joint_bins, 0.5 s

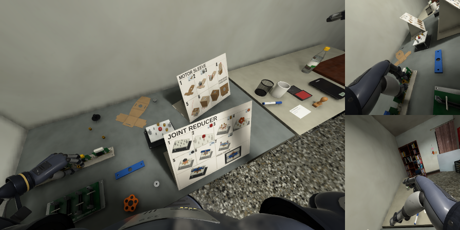R joints 47 86 -6 131 35 -93 119, 470 -468 585, 91 -5 -40, 8 -95 31, 96, tips 15 -12 123, 21 106 124, 4 106 125, -13 107 122, -28 104 102. L joints -44 26 46 129 85 -64 -49, 297 376 121, 23 -14 -96, -83 49 -27, 5, tips 15 -37 124, 24 -58 125, 6 -56 125, -10 -43 56, -22 -42 51. Torso joints 671. Base. Camera 125 -5 654, 62 -4 -79, -6 -100 0

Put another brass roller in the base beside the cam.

128 128 128 128 128 128 128 255 128 128 128 128 128 128 128 128 128 128 128 128 128 128 128 180 160 46 142 88 129 170 0 128 128 128 128 128 128 128 128 128 128 128 128 128 128 128 128 128 128 128
